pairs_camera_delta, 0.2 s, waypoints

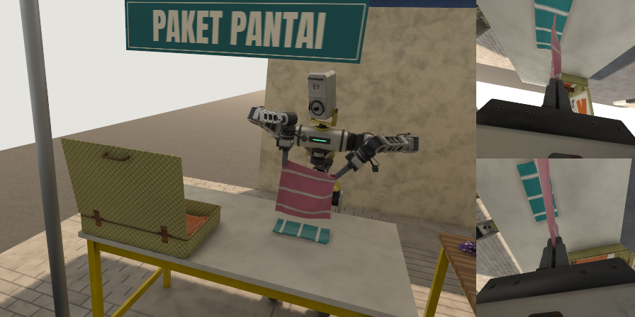R 216 22 1555, -6 96 28, -32 24 -92, 4. L 447 74 1487, -66 64 40, -32 24 -91, 3. Base. Camera 808, 6 -96 -28

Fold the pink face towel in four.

R: position x=+0 y=+0 z=+0 grip=+2 | L: position x=+0 y=+0 z=+0 rotation rx=+0.0 ry=+0.1 rz=+0.0 grip=-1 | base forward=+0 left=+0 turn_left=+0.0
